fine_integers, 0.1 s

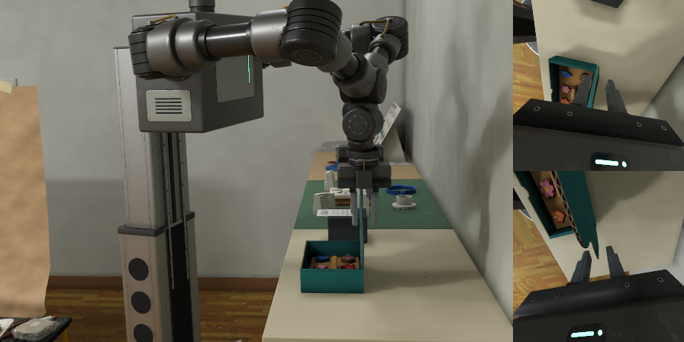R 485 -127 177, 0 0 -100, 96 27 0, 28. L 411 133 178, 0 0 -100, 96 26 0, 28. Base. Camera 818 -1455 534, -40 90 -18, 92 39 -4
48459,-12653,17697,-18982,-25018,-66,2845,41116,13290,17756,-19032,-24950,37,2823,0,0,0

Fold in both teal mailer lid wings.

48336,-12625,16981,-18991,-25025,-99,2845,41047,13235,17041,-19051,-24965,-1,2823,-1,0,-4
